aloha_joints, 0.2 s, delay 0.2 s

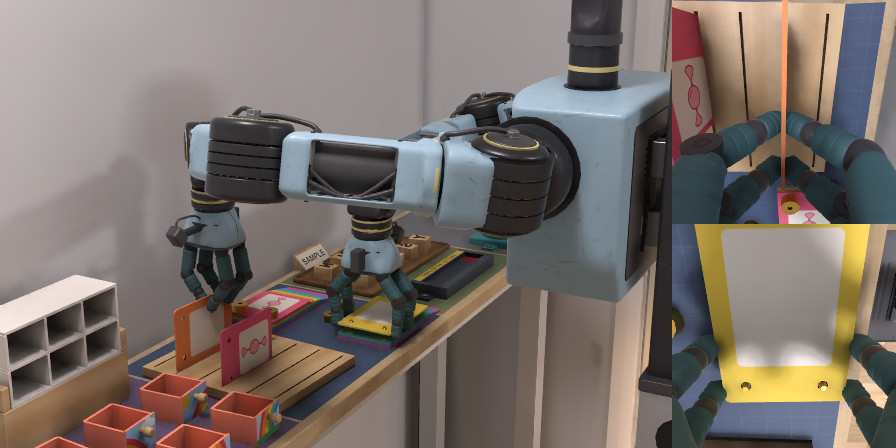R joints 77 27 -93 110 -104 86 84, 380 -35 849, 0 0 -100, -100 0 0, 84, tips 19 -50 131, 19 50 131, -19 50 131, -19 -50 131. L joints 98 33 -105 85 -83 80 48, 532 147 917, 1 0 -100, 100 -5 1, 0, tips 18 5 130, 19 -6 130, -19 -6 131, -19 5 130. Torso joints 672. Base. Camera -336 1298 1455, 48 -83 -29, -87 -50 -1
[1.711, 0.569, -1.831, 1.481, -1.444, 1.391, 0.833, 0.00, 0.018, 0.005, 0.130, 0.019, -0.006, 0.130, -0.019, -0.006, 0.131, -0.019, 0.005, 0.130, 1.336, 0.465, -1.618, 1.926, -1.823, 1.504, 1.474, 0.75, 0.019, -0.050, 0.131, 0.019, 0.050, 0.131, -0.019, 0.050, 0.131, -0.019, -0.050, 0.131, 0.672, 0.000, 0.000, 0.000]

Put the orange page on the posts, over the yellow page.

[1.821, 0.572, -1.761, 1.476, -1.366, 1.531, 0.827, 0.00, 0.018, -0.024, 0.108, 0.019, 0.035, 0.093, -0.019, 0.036, 0.092, -0.019, -0.035, 0.092, 1.316, 0.465, -1.630, 1.911, -1.842, 1.482, 1.471, 0.62, 0.019, -0.038, 0.132, 0.019, 0.032, 0.132, -0.019, 0.032, 0.132, -0.019, -0.032, 0.132, 0.672, 0.000, 0.000, 0.000]
